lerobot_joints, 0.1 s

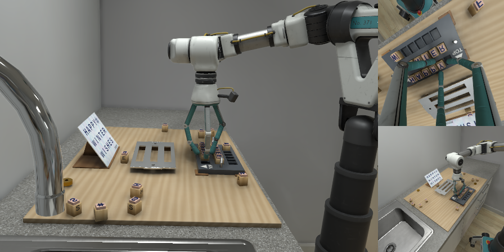R joints 67 49 -74 102 -102 92 -136, 462 -172 51, -5 2 -100, 99 13 -5, 35, tips 0 -24 200, 20 12 200, -21 12 200. Torso joints 462. Base. Camera 935 611 360, -45 -86 -25, -89 46 5
{"j1.pos": 66.9, "j2.pos": 48.9, "j3.pos": -74.1, "j4.pos": 102.3, "j5.pos": -102.3, "j6.pos": 92.4, "j7.pos": -136.2, "grip.pos": 20, "thumb_x.pos": 0.0, "thumb_y.pos": -23.8, "thumb_z.pos": 199.7, "index_x.pos": 20.4, "index_y.pos": 11.9, "index_z.pos": 199.6, "middle_x.pos": -20.8, "middle_y.pos": 11.8, "middle_z.pos": 199.6, "t1.pos": 462.1, "forward.pos": 0.0, "left.pos": 0.0, "turn_left.pos": 0.0}

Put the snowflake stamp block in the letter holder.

{"j1.pos": 68.4, "j2.pos": 49.0, "j3.pos": -73.3, "j4.pos": 103.0, "j5.pos": -101.0, "j6.pos": 94.1, "j7.pos": -135.7, "grip.pos": 21, "thumb_x.pos": 0.0, "thumb_y.pos": -24.6, "thumb_z.pos": 199.6, "index_x.pos": 21.3, "index_y.pos": 12.9, "index_z.pos": 199.5, "middle_x.pos": -21.9, "middle_y.pos": 12.3, "middle_z.pos": 199.6, "t1.pos": 462.2, "forward.pos": 0.0, "left.pos": -0.2, "turn_left.pos": 0.0}
